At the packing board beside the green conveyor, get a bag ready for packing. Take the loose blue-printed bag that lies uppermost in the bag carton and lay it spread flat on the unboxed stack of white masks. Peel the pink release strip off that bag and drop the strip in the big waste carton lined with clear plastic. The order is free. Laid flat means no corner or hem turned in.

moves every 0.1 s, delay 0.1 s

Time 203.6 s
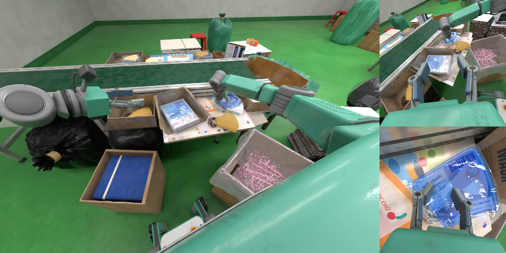C550 R554636417534589530590479461040e588570335 L455562330566537565571500429061e366504240 E475550

hold
hold
R500496498501500501500
R500492498501500503500
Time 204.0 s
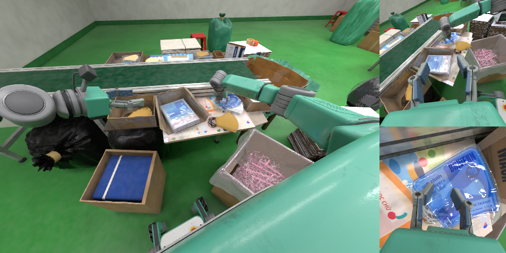C550 R554635417533589531590480461040e589570335 L455562330566537565571500429061e366504240 E475550

R501488499501500504500
R501485499502500504500
R499484499502500504500
R499484498502500503500
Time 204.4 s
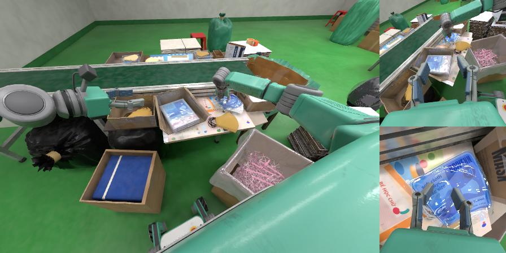C550 R554631416528590532591486460040e594568334 L455562330566538565571500429061e366504240 E475550

R500484498502500504500
R500482497502500504500
R502476491502498504500
R503471484503495503500
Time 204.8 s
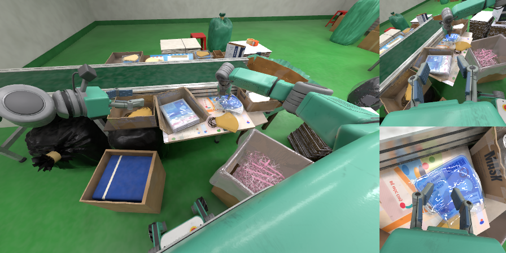C550 R555623415522591535592493461040e600565333 L455562330566538565571500429061e366504239 E475550

R506467478504493502500e531491488
R507466473504491502500e533490486
R507465471504491502500e533487485
R507465471504491501500
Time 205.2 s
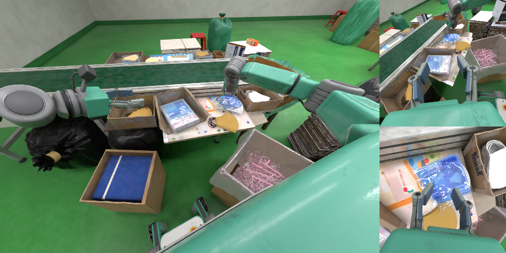C550 R557609404514589543596498472040e615560327 L455562330566538565571500429061e365504239 E475550

R507466473503491501500
R506470476503492501500
R504478482502494501500
R502485488501496500500
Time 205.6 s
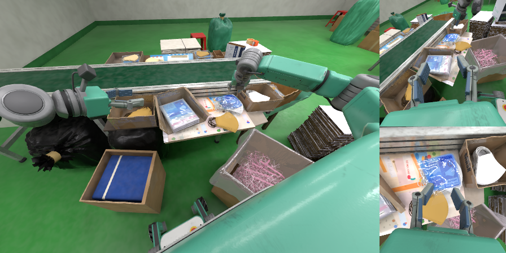C550 R560598395508587549599500484040e626553321 L454562330566537565571500429061e365504240 E475550

hold
hold
R499498499
hold
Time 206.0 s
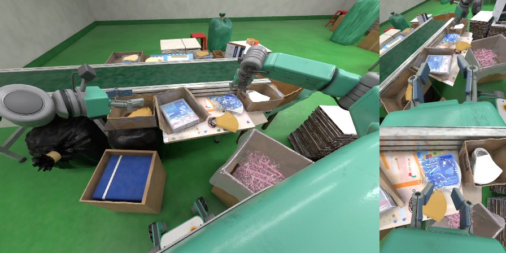C550 R560596394507587549599500485040e627552320 L454562330566538565571500429061e365504240 E475550

hold
hold
hold
R500498500
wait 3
R502494498502499500506
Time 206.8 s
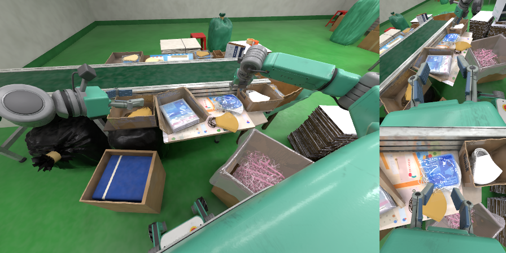C550 R560596394507587549599500485040e627552320 L454562330566538565571500429061e365504240 E475550

R504489497504498500525
R508482496508497500500
R512476495511495499540
R513474494512494499536
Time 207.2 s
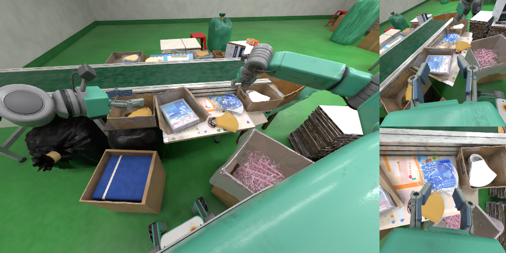C550 R564590393505581558599501490071e632548315 L454562330566538565571500429061e365504239 E475550

R512474494512494499520
R509480496509496499500
R505487497506497499500
R502493498
